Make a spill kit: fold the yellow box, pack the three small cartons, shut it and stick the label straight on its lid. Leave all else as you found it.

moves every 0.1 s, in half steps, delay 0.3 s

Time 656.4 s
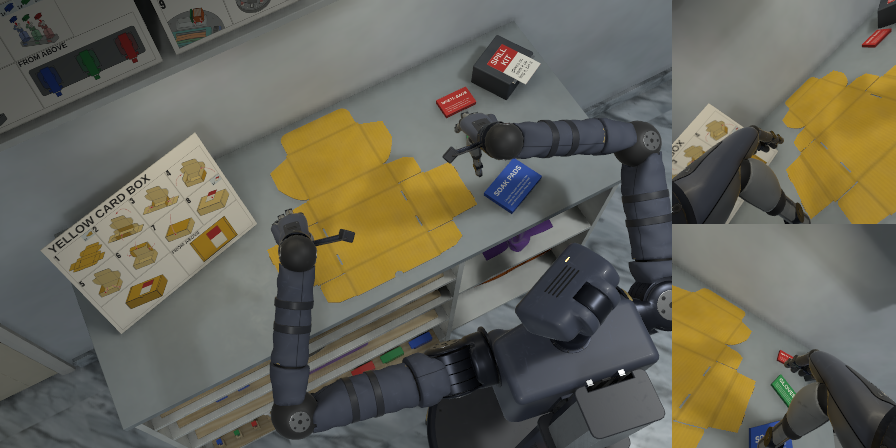C565 R544864461500600500472500596096t515488623i521606624m504606625r487607622l472604602e627843448 L451873412500600500528500404096t515512623i521394624m504394625r487393622l472396602e450861318

hold
R500496500 L500496500
R500486500e500486500 L500486500e500486500
R500474500e500472500 L500474500e500474500
R502462499e500462500 L502462499e500464500
R502452499e499458498 L502452499e502452499
R502448499e499456498 L500448500e504446499
R500456500e499458498 L500454500e502452499
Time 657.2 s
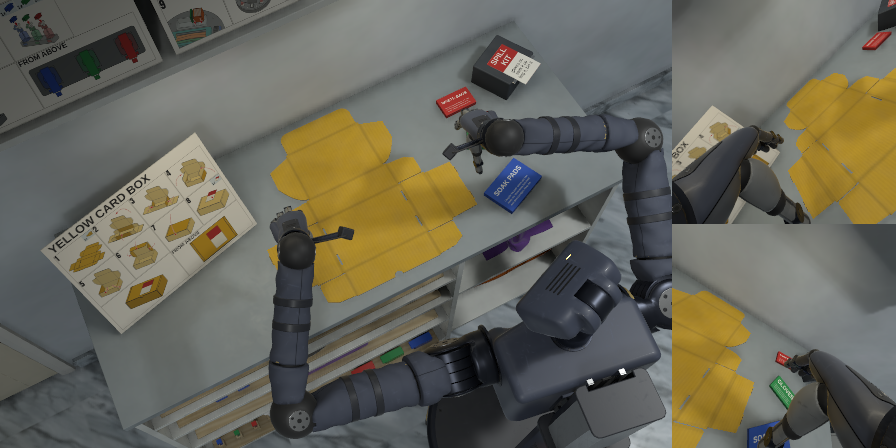C565 R544859461500600500472500596096t515488623i521606624m504606625r487607622l472604602e627840448 L451869412500600500528500404096t515512623i521394624m504394625r487393622l472396602e450858318

R500460500e500460500 L500460500e500460500
R500460500e500460500 L500462500e500460500
R500462500e501462502 L500462500e498464501
R500460500e500458500 L502458499e500460500
R502458499e500458500 L502458499e500458500
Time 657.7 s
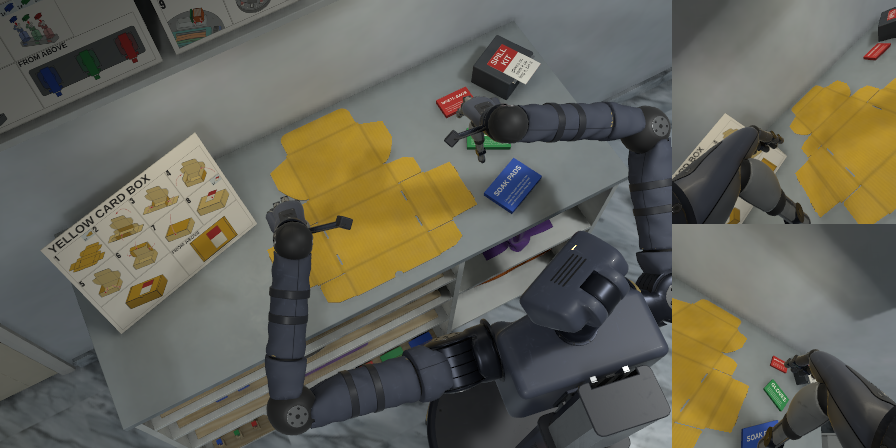C565 R544847461500600500472500596096t515488623i521606624m504606625r487607622l472604602e626828448 L451856412500600500528500404096t515512623i521394624m504394625r487393622l472396602e451845318

R502456499e500458500 L500456500e500456500
R500458500e500458500 L500458500e500458500
R500460500e500458500 L500460500e500460500
R500460500e500460500 L500460500e500460500
R500462500e500460500 L500460500e498462501
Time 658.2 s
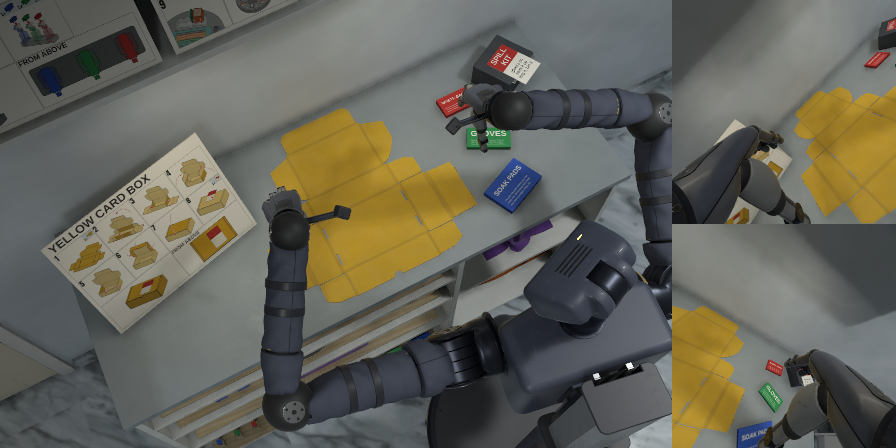C565 R544835461500600500472500596096t515488623i521606624m504606625r487607622l472604602e626817448 L451845412500600500528500404096t515512623i521394624m504394625r487393622l472396602e451834318

R500468500e501464504 L502468499e497472503
R502480499e503474503 L502480499e495486504
hold
hold
hold
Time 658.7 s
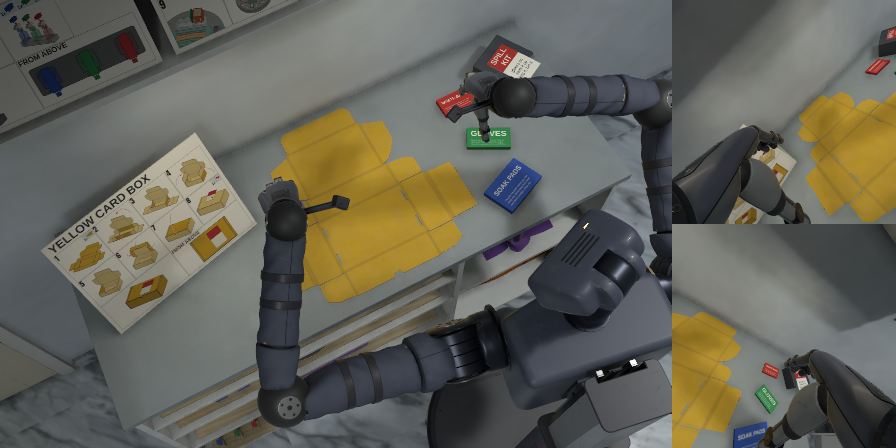C565 R544826461500600500472500596096t515488623i521606624m504606625r487607622l472604602e626806448 L451835412500600500528500404096t515512623i521394624m504394625r487393622l472396602e450824318

L500498500
hold
B500500499
B500500495
B500500487
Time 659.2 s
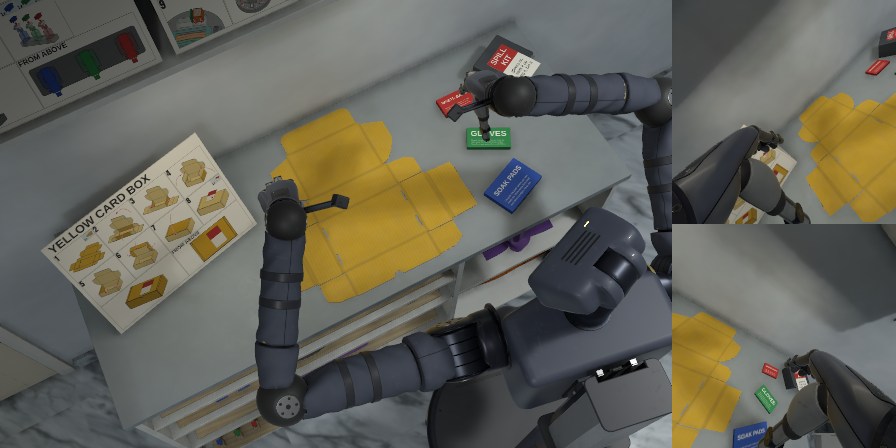C565 R544825461500600500472500596096t515488623i521606624m504606625r487607622l472604602e627805448 L451835412500600500528500404096t515512623i521394624m504394625r487393622l472396602e450823318

B500500478
L503500503 B500500470
B500500462
R503500501 L503498501 B500500455
R503500501 L503498501 B500500448
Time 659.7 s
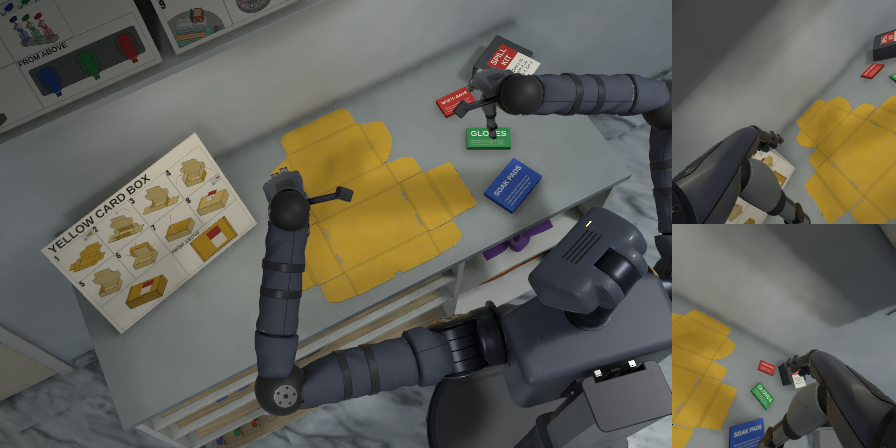C565 R550825463500600500477500597096t515488623i521606624m504606625r487607622l472604602e631805447 L455835418500600500523500403096t515512623i521394624m504394625r487393622l472396602e449823323

B500500442
B500500437
B500500432
R502498499 B500500427
R504498499 B500500423
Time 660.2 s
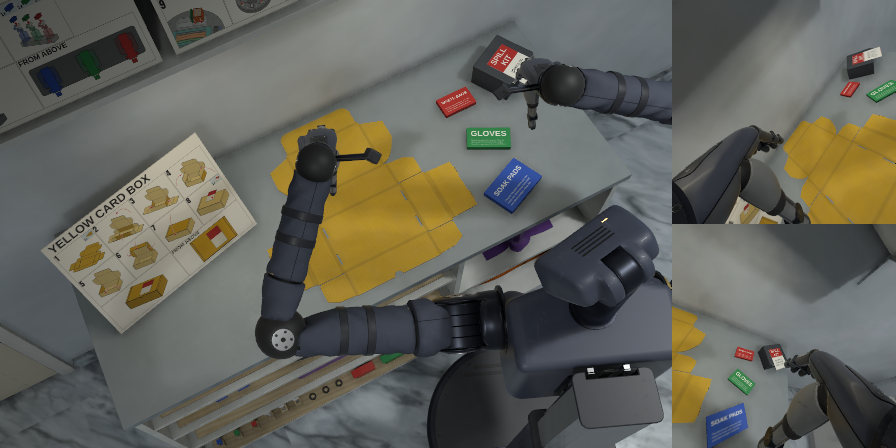C565 R574825468500600500496500600096t515488623i521606624m504606625r487607622l472604602e649805437 L472835442500600500504500400096t515512623i521394624m504394625r487393622l472396602e448822348

B500500421
R502500499 L503498501 B500500419
B500500418
B500500417
B500500418
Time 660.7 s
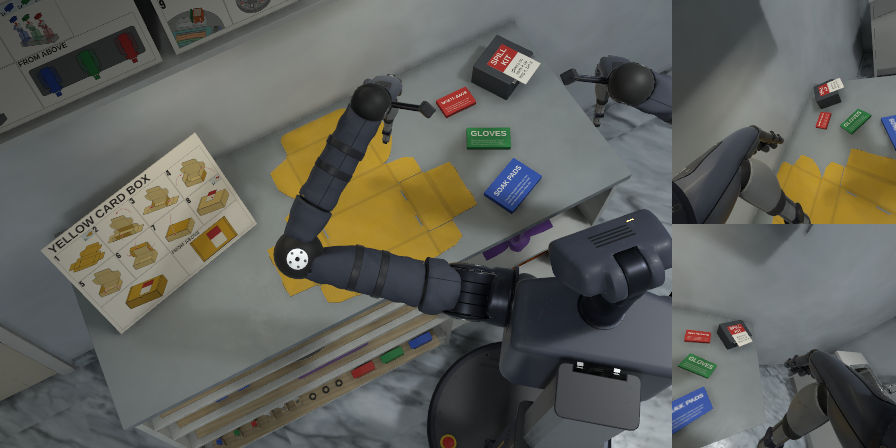C565 R611825466500600500524500597096t515488623i521606624m504606625r487607622l472604602e673805416 L506835471500600500476500403096t515512623i521394624m504394625r487393622l472396602e456822386

B500500419
B500500421
L499500498 B500500424
B500500428
B500500433
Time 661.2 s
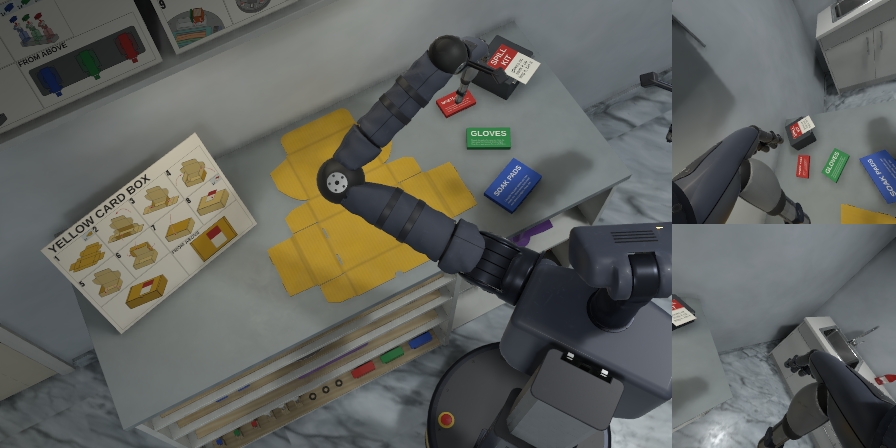C565 R648825452500600500553500585096t515488623i521606624m504606625r487607622l472604602e692805386 L550835489500600500447500415096t515512623i521394624m504394625r487393622l472396602e476822423

B500500439
B500500445
L497500499 B500500451
R498500501 B500500457
B500500465
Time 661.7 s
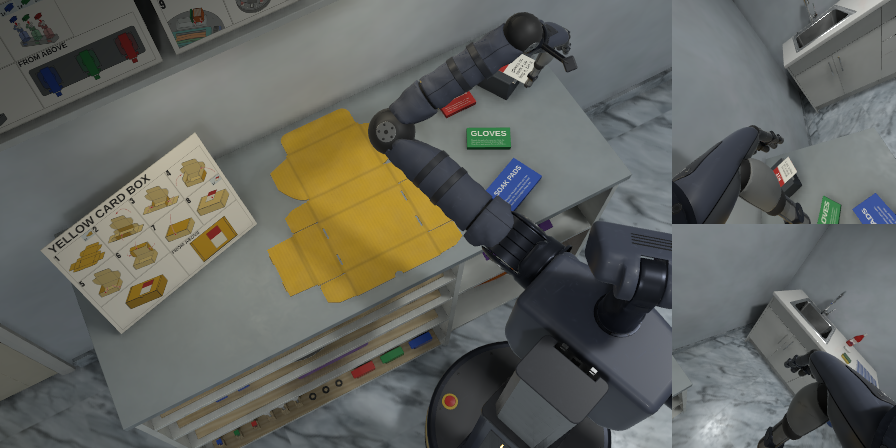C565 R674825433500600500573500569096t515488623i521606624m504606625r487607622l472604602e700805356 L589835494500600500427500431096t515512623i521394624m504394625r487393622l472396602e501822450

L498498501 B500500473
R498498501 B500500481
B500500489
R496500501 L496500500 B498500496
B488500500
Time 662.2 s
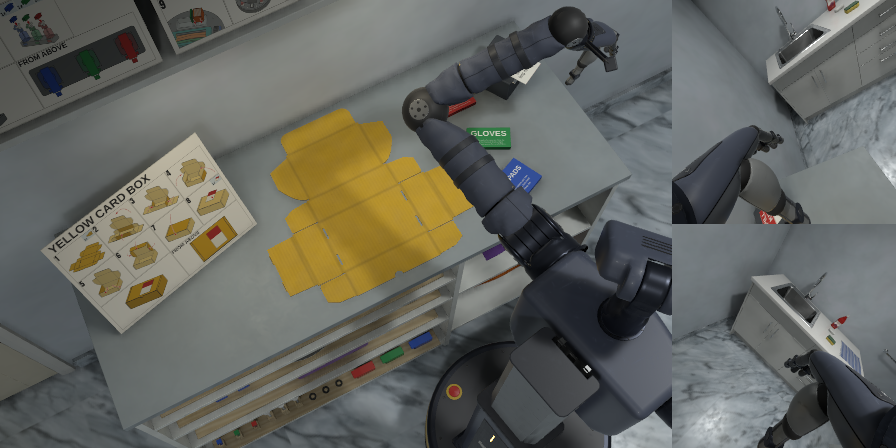C565 R686825420500600500581500558096t515488623i521606624m504606625r487607622l472604602e701805339 L609834492500600500419500442096t515512623i521394624m504394625r487393622l472396602e519822461

L497500499 B473500501
B459500501
B450500501
B444500500
R499498498 B444500500
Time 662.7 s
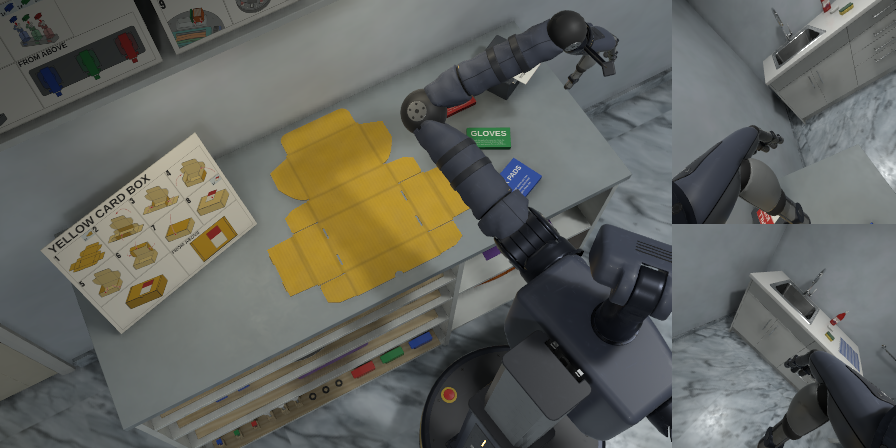C565 R682826416499600500582501557096t515488623i521606624m504606625r487607622l472604602e696805334 L606835488499600499418499443096t515512623i521394624m504394625r487393622l472396602e517823460

B450500500
B460500500
B474500500
B489500501
B498500504
